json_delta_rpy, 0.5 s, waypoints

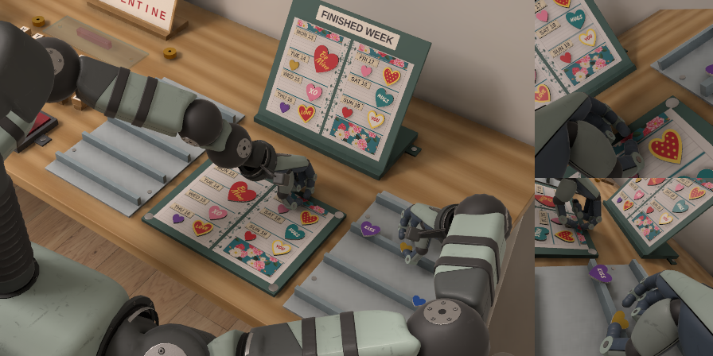R 519 -328 13, -20 33 -93, 85 52 0, 13, tips 14 21 91, 14 58 91, 6 37 62, -8 34 55. L 548 -142 0, -5 -37 -93, -99 14 -1, 2, tips 15 -27 91, 16 -46 92, 5 -36 58, -8 -35 51. Base. Camera -338 -545 1011, 63 34 -70, 47 -88 0

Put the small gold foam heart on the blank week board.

{"right": {"position": {"x": 0.0, "y": -0.1, "z": -0.1}, "grip": 0.10, "thumb": {"thumb_x": 0.7, "thumb_y": 0.3, "thumb_z": -0.5}, "index": {"index_x": 0.7, "index_y": -8.9, "index_z": 0.0}, "middle": {"middle_x": 0.0, "middle_y": 0.0, "middle_z": -0.6}, "ring": {"ring_x": 0.0, "ring_y": 0.1, "ring_z": -0.6}}, "left": {"position": {"x": -0.3, "y": 0.2, "z": 0.1}, "grip": 0.05, "thumb": {"thumb_x": 0.0, "thumb_y": 2.0, "thumb_z": 0.1}, "index": {"index_x": 0.0, "index_y": -1.0, "index_z": 0.3}, "middle": {"middle_x": -0.1, "middle_y": 0.0, "middle_z": 0.7}, "ring": {"ring_x": 0.0, "ring_y": 0.0, "ring_z": -0.1}}, "base": {"forward": 0.2, "left": 0.2, "turn_left": 0.0}}
